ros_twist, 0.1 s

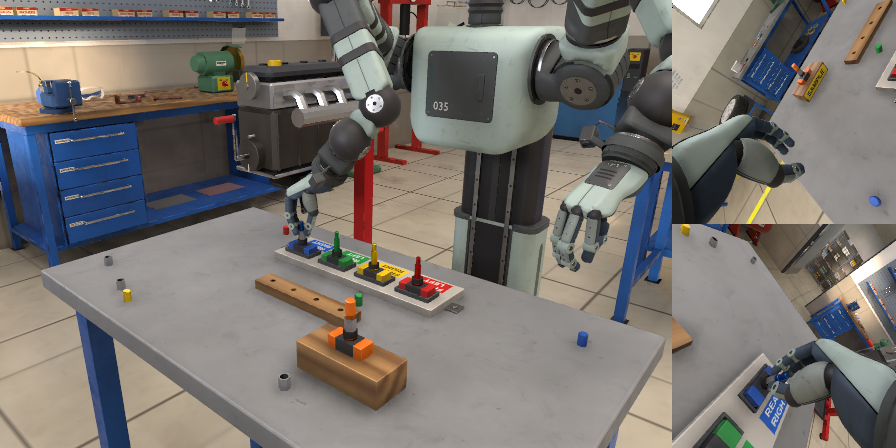R 411 -143 61, 1 0 -100, 7 -100 0, 5, tips 12 30 104, 21 48 105, 4 48 105, -8 36 47. L 433 349 152, -1 0 -100, -97 26 1, 22, tips 12 -22 105, 20 -56 105, 5 -56 105, -9 -34 55. Base. Camera 1074 538 411, -70 -63 -34, -67 74 0

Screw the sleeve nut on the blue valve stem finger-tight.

right_twist: {linear: {x: 0.000, y: 0.000, z: 0.000}, angular: {x: 0.02, y: 0.02, z: -1.22}}
right_gripper: {position: 0.000}
right_thumb: {thumb_x: 0.000, thumb_y: 0.000, thumb_z: 0.000}
right_index: {index_x: 0.000, index_y: 0.000, index_z: 0.000}
right_middle: {middle_x: 0.000, middle_y: 0.000, middle_z: 0.000}
right_ring: {ring_x: 0.000, ring_y: 0.000, ring_z: 0.000}
left_twist: {linear: {x: 0.000, y: 0.000, z: 0.000}, angular: {x: 0.00, y: 0.00, z: 0.00}}
left_gripper: {position: 0.021}
left_thumb: {thumb_x: 0.000, thumb_y: 0.000, thumb_z: 0.000}
left_index: {index_x: 0.000, index_y: 0.000, index_z: 0.000}
left_middle: {middle_x: 0.000, middle_y: 0.000, middle_z: 0.000}
left_ring: {ring_x: 0.000, ring_y: 0.000, ring_z: 0.000}
cmd_vel: {linear: {x: 0.000, y: 0.000}, angular: {z: 0.00}}
